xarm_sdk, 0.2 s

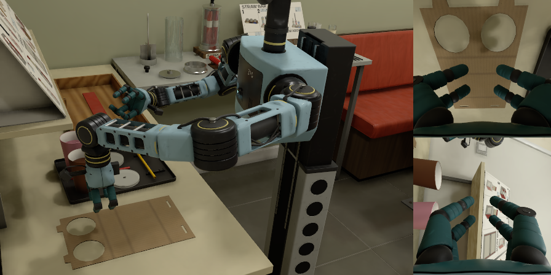R 474 -159 217, 67 70 25, -34 -1 94, 23, tips 19 -20 131, 19 20 131, -19 20 131, -19 -20 131. L 545 169 78, -1 0 -100, 15 -99 0, 36, tips 19 26 111, 19 -26 111, -19 -26 111, -19 26 111. Base. Camera 544 1107 769, -24 -85 -47, -97 24 5
right.set_servo_cartesian([473.7, -158.7, 217.4, 75.4, 13.5, 132.9])
right.set_gripper_position(178)
right.move_thumb(18.6, -19.8, 131.1)
right.move_index(18.6, 19.7, 131.2)
right.move_middle(-18.6, 19.7, 131.2)
right.move_ring(-18.6, -19.7, 131.2)
left.set_servo_cartesian([545.4, 169.0, 77.5, -179.9, 0.8, 8.9])
left.set_gripper_position(277)
left.move_thumb(18.6, 26.3, 110.7)
left.move_index(18.6, -26.2, 110.8)
left.move_middle(-18.6, -26.2, 110.8)
left.move_ring(-18.6, 26.2, 110.8)
base.move(0.0, 0.0, 0.0)

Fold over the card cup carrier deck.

right.set_servo_cartesian([476.7, -120.1, 174.3, 78.6, 7.7, 126.0])
right.set_gripper_position(181)
right.move_thumb(18.6, -19.5, 131.2)
right.move_index(18.6, 20.0, 131.3)
right.move_middle(-18.6, 20.0, 131.3)
right.move_ring(-18.6, -20.0, 131.3)
left.set_servo_cartesian([573.4, 182.9, 57.9, -180.1, 0.1, 10.4])
left.set_gripper_position(280)
left.move_thumb(18.5, 26.3, 110.5)
left.move_index(18.6, -26.2, 110.9)
left.move_middle(-18.6, -26.3, 110.9)
left.move_ring(-18.6, 27.1, 110.9)
base.move(-0.1, 0.0, 0.0)
